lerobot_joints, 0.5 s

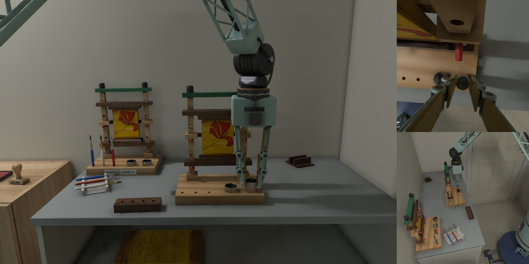R joints 1 40 98 0 43 -39, 832 -13 74, 0 0 -100, 61 -79 0, 34. Torso joints 31. Base. Camera 133 -440 402, 72 65 -23, 67 -74 -2
{"j1.pos": 1.0, "j2.pos": 39.9, "j3.pos": 97.6, "j4.pos": 0.1, "j5.pos": 42.6, "j6.pos": -38.6, "grip.pos": 19, "t1.pos": 30.7, "forward.pos": 0.0, "left.pos": 0.0, "turn_left.pos": 0.0}

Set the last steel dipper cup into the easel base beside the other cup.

{"j1.pos": 1.0, "j2.pos": 40.6, "j3.pos": 98.0, "j4.pos": 0.1, "j5.pos": 41.4, "j6.pos": -38.7, "grip.pos": 14, "t1.pos": 30.7, "forward.pos": 0.0, "left.pos": 0.0, "turn_left.pos": 0.0}
